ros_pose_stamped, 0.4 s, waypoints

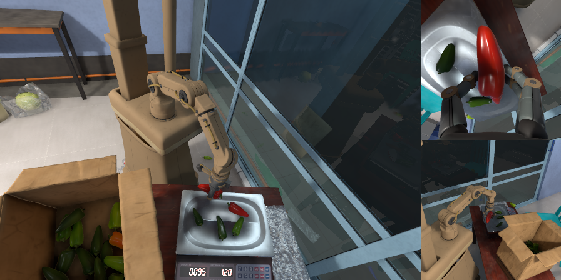R 455 -71 159, 0 0 -100, -23 97 0, 33, tips 0 -24 122, 10 24 123, -10 23 123. Camera 606 -394 825, -38 56 -73, 73 67 14
pose: {position: {x: 0.4545, y: -0.0712, z: 0.1594}, orientation: {x: -0.117, y: 0.993, z: 0.002, w: 0.000}}
gripper: {position: 0.0329}
thumb: {thumb_x: 0.0000, thumb_y: -0.0242, thumb_z: 0.1218}
index: {index_x: 0.0097, index_y: 0.0237, index_z: 0.1229}
middle: {middle_x: -0.0097, middle_y: 0.0226, middle_z: 0.1230}

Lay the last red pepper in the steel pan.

pose: {position: {x: 0.4802, y: -0.0976, z: 0.1706}, orientation: {x: -0.216, y: 0.976, z: 0.000, w: -0.001}}
gripper: {position: 0.0182}
thumb: {thumb_x: 0.0000, thumb_y: -0.0158, thumb_z: 0.1196}
index: {index_x: 0.0097, index_y: 0.0163, index_z: 0.1215}
middle: {middle_x: -0.0097, middle_y: 0.0171, middle_z: 0.1220}
